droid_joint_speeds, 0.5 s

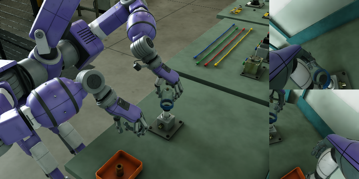R joints 133 45 -84 113 -103 75 -131, 524 -80 192, 0 0 -100, 92 39 0, 46, tips 15 16 125, 24 77 125, 6 78 125, -10 40 66. L joints -12 138 49 117 79 -65 88, 534 179 168, 0 1 -100, -97 -26 0, 42, tips 16 -17 124, 24 -74 125, 6 -75 125, -10 -43 56. Torso joints 373. Base. Camera 865 -574 780, -44 69 -58, 85 53 -3

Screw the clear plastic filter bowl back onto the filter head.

[0.00, 0.00, 0.00, 0.00, 0.00, 0.00, 0.00, 0.52, 0.000, 0.000, 0.000, 0.000, 0.000, 0.000, 0.000, 0.000, 0.000, 0.000, 0.000, 0.000, -0.18, -0.02, 0.00, 0.06, -0.22, 0.02, 0.15, 0.71, 0.000, 0.000, 0.000, 0.000, 0.000, 0.000, 0.000, 0.000, 0.000, 0.000, 0.000, 0.000, -0.001, 0.000, 0.000, 0.000]
